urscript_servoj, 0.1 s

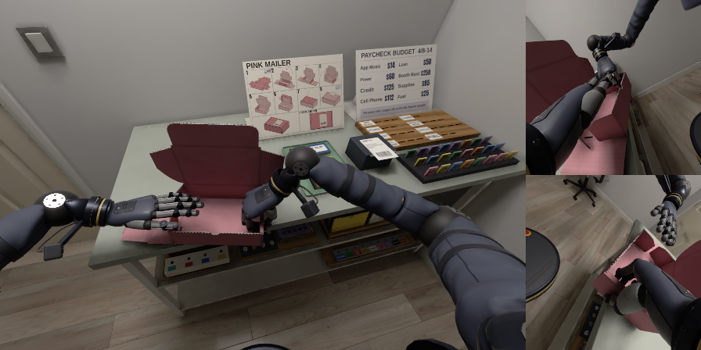R joints 50 38 -56 111 81 -76 -32, 435 -72 827, 2 -4 -100, -3 100 -4, 3, tips 19 36 123, 23 55 123, 5 52 120, -11 47 61, -22 42 51. L joints 50 61 -63 102 133 -56 -70, 442 150 858, -10 -47 -88, -9 88 -46, 29, tips 53 -104 75, 27 -143 97, 5 -154 102, -18 -145 97, -40 -122 86. Torso joints 615. Base. Head -12 45. Camera 129 -17 1329, 70 -14 -70, -20 -98 0
servoj([0.8677, 0.6700, -0.9701, 1.9380, 1.4096, -1.3281, -0.5664]) # right
rq_move(247) # right
set_thumb([0.019, 0.036, 0.123]) # right
set_index([0.023, 0.055, 0.123]) # right
set_middle([0.005, 0.052, 0.120]) # right
set_ring([-0.011, 0.047, 0.061]) # right
set_little([-0.022, 0.042, 0.051]) # right
servoj([0.8785, 1.0689, -1.0989, 1.7815, 2.3287, -0.9758, -1.2186]) # left
rq_move(178) # left
set_thumb([0.053, -0.104, 0.075]) # left
set_index([0.027, -0.143, 0.097]) # left
set_middle([0.005, -0.154, 0.102]) # left
set_ring([-0.018, -0.145, 0.097]) # left
set_little([-0.040, -0.122, 0.086]) # left
set_torso([0.615])
set_base([0.000, 0.000, 0.0000])
set_head([-0.2013, 0.7785])

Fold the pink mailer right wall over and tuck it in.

servoj([0.8527, 0.6725, -0.9718, 1.9271, 1.4135, -1.3172, -0.5794]) # right
rq_move(255) # right
set_thumb([0.018, 0.064, 0.110]) # right
set_index([0.021, 0.044, 0.118]) # right
set_middle([0.005, 0.047, 0.118]) # right
set_ring([-0.010, 0.046, 0.060]) # right
set_little([-0.021, 0.042, 0.050]) # right
servoj([0.9651, 1.0689, -1.1024, 1.8526, 2.3131, -0.9624, -1.0890]) # left
rq_move(179) # left
set_thumb([0.055, -0.104, 0.075]) # left
set_middle([0.004, -0.153, 0.102]) # left
set_base([0.000, 0.000, -0.0005])
